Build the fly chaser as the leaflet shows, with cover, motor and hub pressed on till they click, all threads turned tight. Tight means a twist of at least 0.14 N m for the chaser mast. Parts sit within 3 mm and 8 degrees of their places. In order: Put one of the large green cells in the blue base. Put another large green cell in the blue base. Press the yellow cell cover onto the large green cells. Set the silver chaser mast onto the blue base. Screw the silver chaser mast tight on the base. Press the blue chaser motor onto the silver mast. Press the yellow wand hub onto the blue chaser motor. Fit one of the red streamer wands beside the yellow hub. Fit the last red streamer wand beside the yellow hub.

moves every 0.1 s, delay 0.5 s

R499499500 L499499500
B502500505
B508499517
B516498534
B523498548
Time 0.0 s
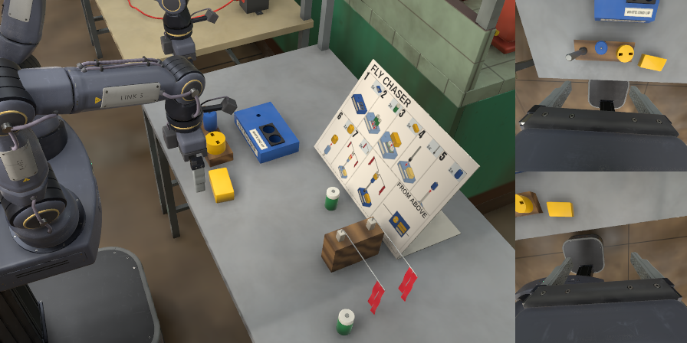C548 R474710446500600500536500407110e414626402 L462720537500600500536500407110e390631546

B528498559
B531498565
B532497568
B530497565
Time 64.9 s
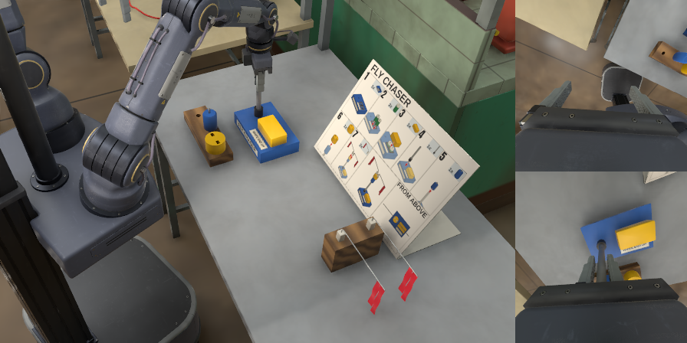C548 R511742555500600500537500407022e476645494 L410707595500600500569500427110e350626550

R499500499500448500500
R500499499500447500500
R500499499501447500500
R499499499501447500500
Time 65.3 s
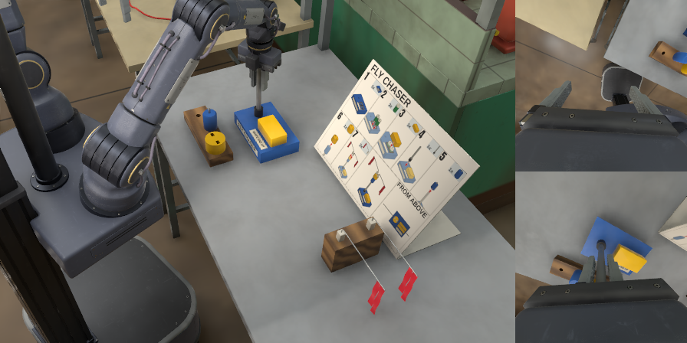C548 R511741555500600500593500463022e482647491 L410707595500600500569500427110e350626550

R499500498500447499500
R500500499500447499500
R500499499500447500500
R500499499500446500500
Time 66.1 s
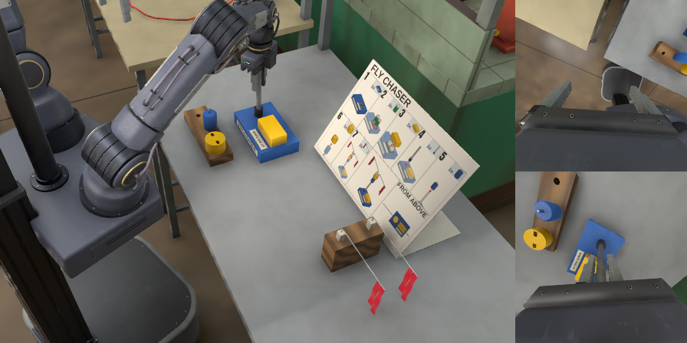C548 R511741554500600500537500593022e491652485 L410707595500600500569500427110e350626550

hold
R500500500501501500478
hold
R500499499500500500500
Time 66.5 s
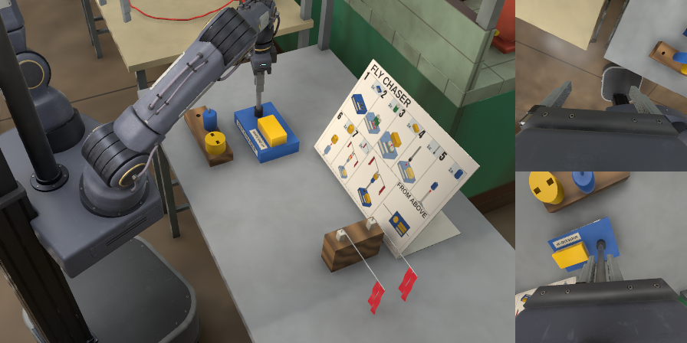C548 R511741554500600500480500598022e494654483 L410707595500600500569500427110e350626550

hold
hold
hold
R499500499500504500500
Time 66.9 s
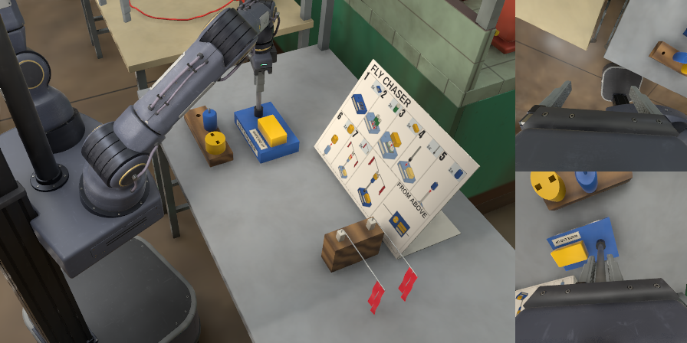C548 R511742555500600501481499598022e494654483 L410707595500600500569500427110e350626550

R499500499500512500500
R499501499500525500500
R499501499500542500500
R499501499500552500500
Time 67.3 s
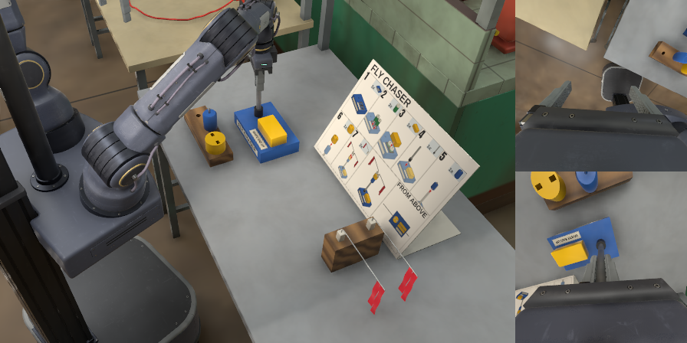C548 R511741554500600500480500598013e494654483 L410707595500600500569500427110e350626550

R499501500500555500500
R499501500500557500500
R499500500500557500500
R499500500500557500500
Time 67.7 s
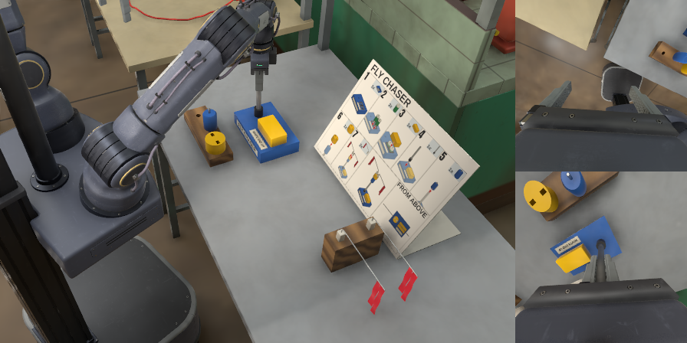C548 R511742554500600500517500598013e492653484 L410707595500600500569500427110e350626550

R500500500500556500500
R500500500500555500500
R500500500500556500500
R500500500500556500500
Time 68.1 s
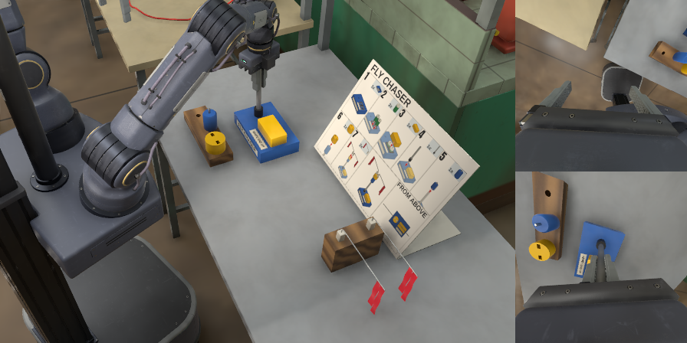C548 R511742554500600500584500554013e487649487 L410707595500600500569500427110e350626550

R500500500500555500500
R500500500500556500500
R501500500500556500500
R501500500500556500500
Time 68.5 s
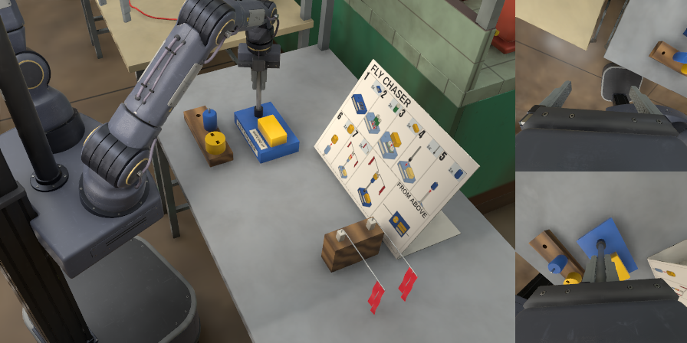C548 R510742554500600500596500473013e482647490 L410707595500600500569500427110e350626550

R501499500500556500500
R501499500501556500500
R501499500501556500500
R501499500501556500500
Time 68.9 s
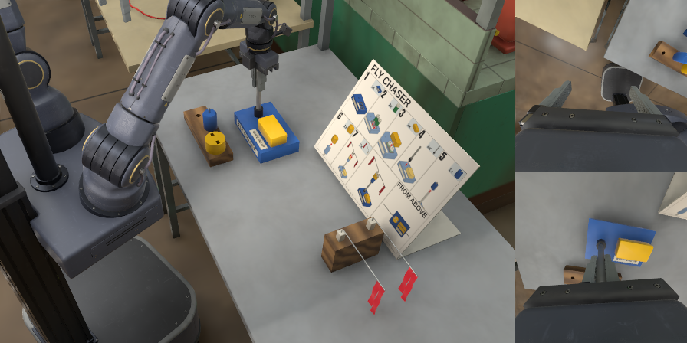C548 R510742554500600500546500411013e476645494 L410707595500600500569500427110e350626550

R501499500501556500500
R501499500501557500500
R501499499501555500500
R500499499501555500500
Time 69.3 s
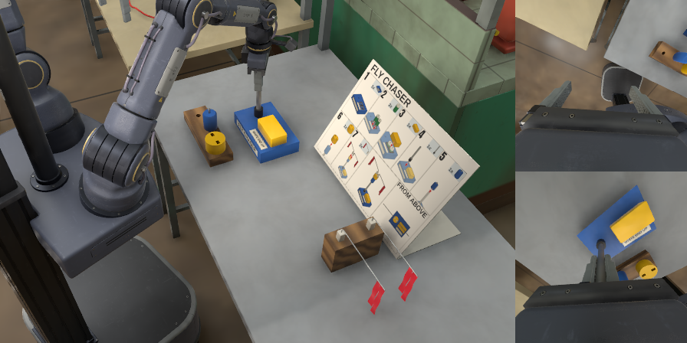C548 R510742554500600500465500406013e471645499 L410707595500600500569500427110e350626550

R500499499501557500500
R500498499501544500500
R500498499501521500500
hold
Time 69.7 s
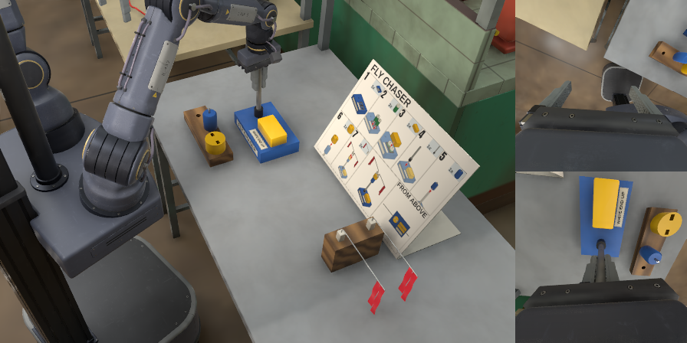C548 R510742554500600500407500462013e464645503 L410707595500600500569500427110e350626550

hold
hold
hold
hold
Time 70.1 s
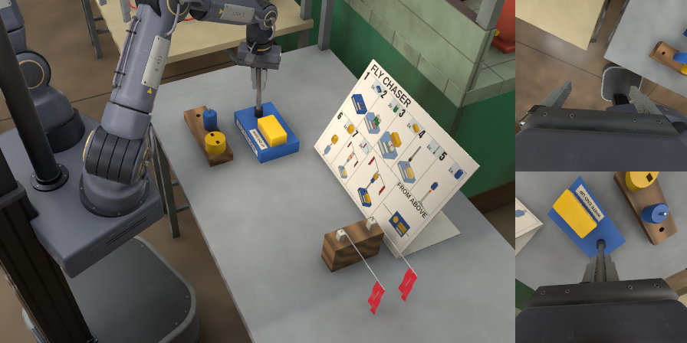C548 R510742554500600500402500522013e460646507 L410707595500600500569500427110e350626550

R500497499
hold
hold
R500497499501500500510
R500497499501500500509
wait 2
R500500499500488500500
R500501499500467500500
R499500499500453500500
R499500498500449500500
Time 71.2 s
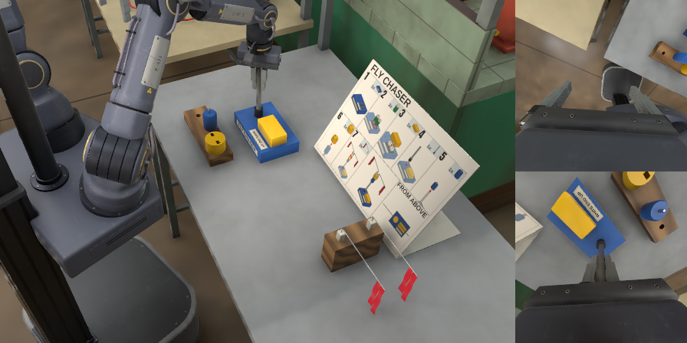C548 R511742554500600500402500522023e460646507 L410707595500600500569500427110e350626549

R500499498500447500500
R500500498500447500500
R500499499500447500500
R499499499500448500500
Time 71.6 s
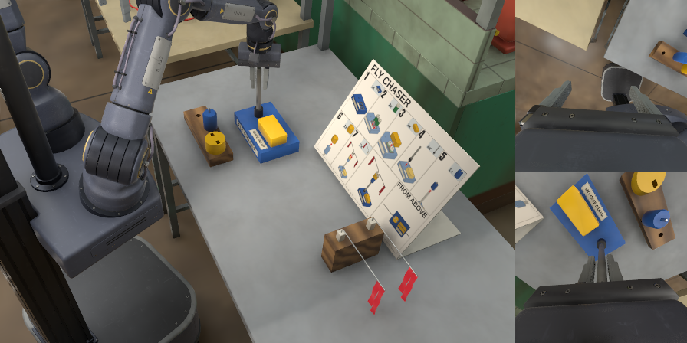C548 R511742554500600500400500490022e463645504 L410707595500600500569500427110e350626550

R499499499500448500500
R500500499500448500500
R500500499500448500500
R500499499500447500500
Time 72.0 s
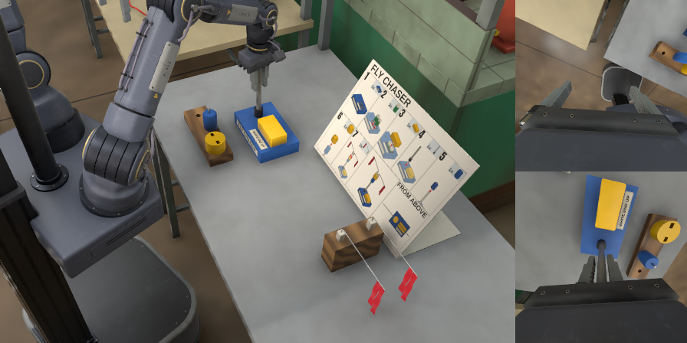C548 R511742554500600500437500422022e469645500 L410707595500600500569500427110e350626550

R499499499500448500500
R499499499501447500500
R500500499501447500500
R500500499500448500500
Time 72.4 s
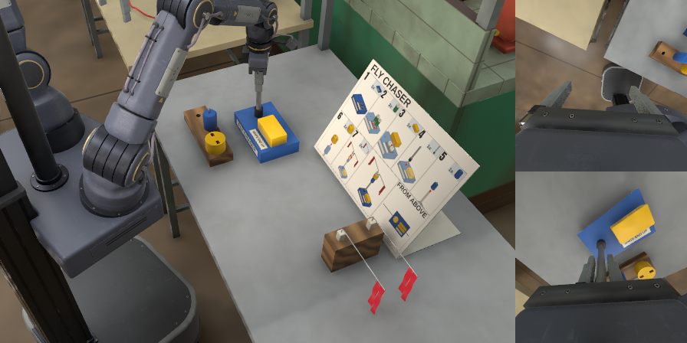C548 R511742554500600500510500400022e475645496 L410707595500600500569500427110e350626550

R500500499500447500500
R499499499500448500500
R499499499500447500500
R499499499500446499500
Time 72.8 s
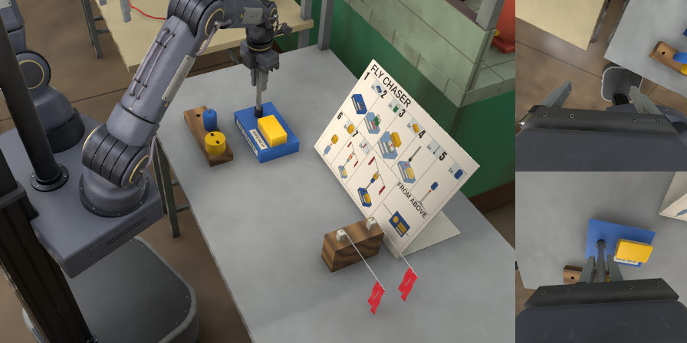C548 R511741554500600501577501436022e480646492 L410707595500600500569500427110e350626550

R500500499500448499500
R500499499500448500500
R500499499500447500500
R499499499500447500500
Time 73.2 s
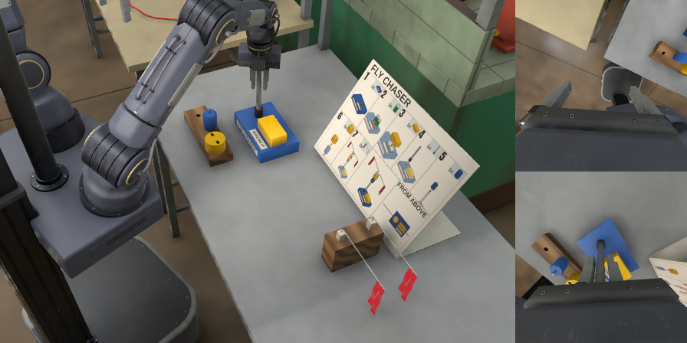C548 R511741554499600500599501511022e485648488 L410707595500600500569500427110e350626550

R499500499500448500500
R500500499500448500500
R500500499501460500500
R499499499501479500500
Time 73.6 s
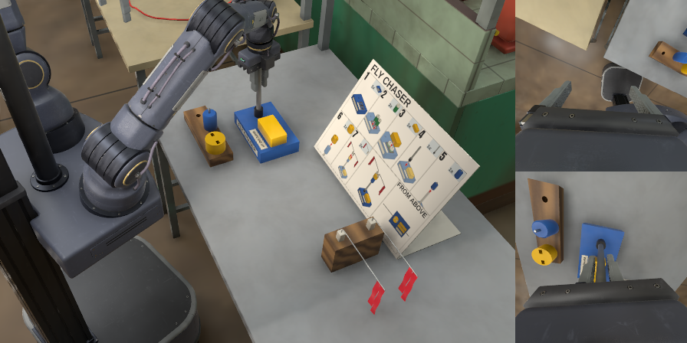C548 R511741554500600500563500578022e490651486 L410707595500600500569500427110e350626550

R499499499
hold
R500500499500501500478
hold
